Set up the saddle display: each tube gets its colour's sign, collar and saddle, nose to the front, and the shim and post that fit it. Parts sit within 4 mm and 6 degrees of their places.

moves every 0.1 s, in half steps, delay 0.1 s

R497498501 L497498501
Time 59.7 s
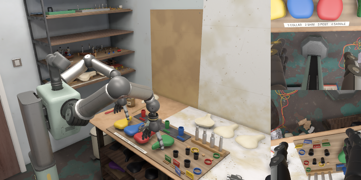C521 R519694545501600500444500583126t500425645i523574647m500574647r477574647e477586491 L467695638499600500556500417126t500576645i523426647m500426647r477426647e410601679

Ri500503499r500503499
Ri500511495r500511495
Ri500517491r500517491
Ri500519489r500519489
Ri500516489r500516489
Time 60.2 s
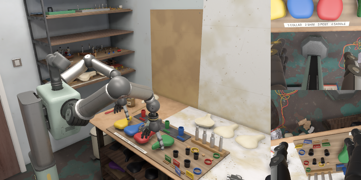C521 R519694545501600500444500583126t500425645i523586641m500574647r477586641e477586491 L467695638499600500556500417126t500576645i523426647m500426647r477426647e410601679

Ri500512491r500512491
Ri500508493r500508493
Ri500505496r500505496
hold
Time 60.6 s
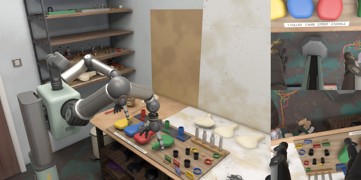C521 R519694545501600500444500583126t500424645i523601630m500574647r477601630e477586491 L467695638499600500556500417126t500576645i523426647m500426647r477426647e410601679

R488498477t500504500m500496500 L481488517e483480506
R476496442t500507500m500493500 L459470541e452460523
R467496422t500510500m500491500 L444456555e435464536
R462496415t500511500m500490500 L438452561e429474542
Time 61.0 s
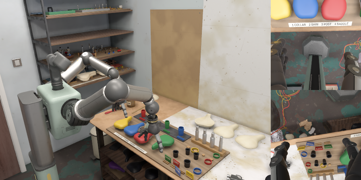C521 R516694537501600500444500583120t500430645i523603629m500568647r477603629e474587485 L463691644499600500556500417126t500576645i523426647m500426647r477426647e404597682

R465498414t500509500m500490500 L439454564e426464531
R467498418t500508499m500489499 L444456562e426458519
R468500416t500506499m500489499e440500455 L445456561e425470521
R468498416t500506500m500489500e436488467 L444456560e428482523
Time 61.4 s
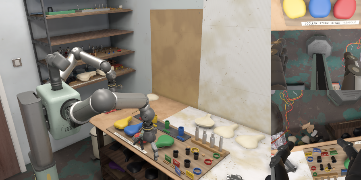C521 R509694518501600501444500583096t500441645i523603629m500555647r477603629e462592469 L450681657500600500556500417126t500576645i523426647m500426647r477426647e387589689

R467498415t500507500m500490500e435482473 L442454563e426482519
R466498417t500508500m500489500 L442456563e425472504
R466498417t500509500m500489500 L444456560e427474501
R467498415500500500500t500509500m500488500 L445456558e432486504
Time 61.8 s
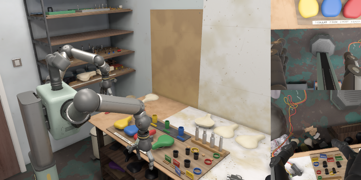C521 R502694499501600500444500583076t500448645i523603629m500542646r477603629e446589463 L438671671500600500556500417126t500576645i523426647m500426647r477426647e369584693

R468498416t500509500m500488500 L443456561e434494505
R467498418t500509500m500488500 L443456561e437498504
R476498439t500508500m500489500 L457468544e458498501
R488498474t500509500m500495500 L479486520
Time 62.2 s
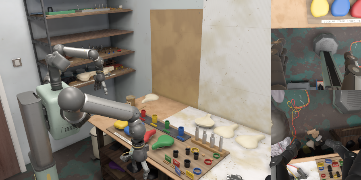C521 R496694482501600501444500583056t500456645i523603629m500530647r477603629e433585461 L427663682500600500556500417126t500576645i523426647m500426647r477426647e354582694

Rt500510500m500496500
R502500501t500511499 L503500499
Rt500512499m500498500
Rt500504499i500499501m500494499r500499501
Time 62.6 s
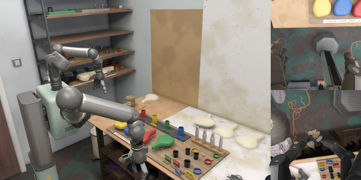C521 R495694479501600500444500583037t500468645i523603629m500523646r477603629e431585461 L425661685499600500556500417126t500576645i523426647m500426647r477426647e351582694

Ri500499500m500500501r500499500
Rt500502500i500499500m500501500r500499500
R497494501t500504500i500501499m500502500r500501499 L497496501
R499484502e502486501 L499486502e502486501
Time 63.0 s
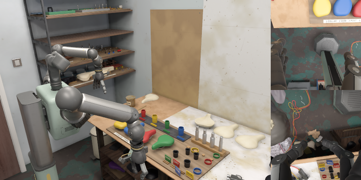C521 R495694479501600500444500583032t500472644i523601630m500522647r477601630e431585461 L425661685499600500556500417126t500576645i523426647m500426647r477426647e351582694

R497470501t500501500i500501500m500497499r500501500e503470499 L497470501e502470501
R498458499t500509498i500497503m500484495r500497503e501460498 L496458500e502460501
R497448501t500501500i500499501m500501500r500499501e499456502 L496450500e501456498
R497450501t500502500m500499500e498456503 L497450501e502456497
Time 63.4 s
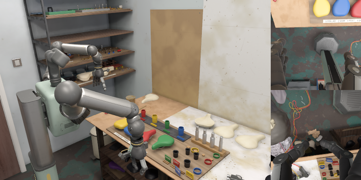C521 R495687479501600500444500583019t500477644i523602630m500514644r477602630e431579461 L425654685499600500556500417126t500576645i523426647m500426647r477426647e351576694

R497456501t500498501m500508502e499458502 L497456501e503458499
R498460499t500499501e501462498 L497462501e502462501
R498458499m500504501e501460498 L498460499e502460501
R497460501e503460499 L498460499e502460501
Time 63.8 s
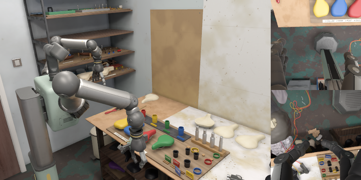C521 R495677479501600500444500583026t500477645i523602629m500520646r477602629e430569461 L425644685499600500556500417126t500576645i523426647m500426647r477426647e351567693

R496458500e502460501 L496460500e502460501
R496458500e500460500 L496458500e500460500
R497460501e503462499 L496460500e500460500
R497460501e503460499 L497460501e502460501
